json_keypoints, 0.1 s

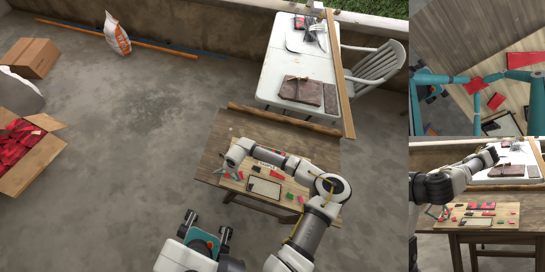R 491 1 5, 0 0 -100, 57 -82 0, 34, tips 0 -23 167, 19 11 166, -21 13 167. Base. Camera 184 20 1024, 43 18 -89, 39 -92 0
{"arm": {"points": [490.9, 1.8, 124.6, 475.8, 23.4, 4.5, 506.1, -20.8, 4.7], "thumb": [0.0, -23.0, 166.7], "index": [19.4, 10.6, 166.3], "middle": [-20.9, 12.8, 167.5]}, "base": [0.0, 0.0, 0.000]}

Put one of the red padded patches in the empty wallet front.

{"arm": {"points": [490.5, 1.8, 128.3, 479.5, 17.3, 8.2, 501.4, -14.7, 8.3], "thumb": [0.0, -16.5, 164.4], "index": [13.4, 9.6, 164.3], "middle": [-12.9, 5.8, 162.5]}, "base": [0.1, -0.2, 0.000]}
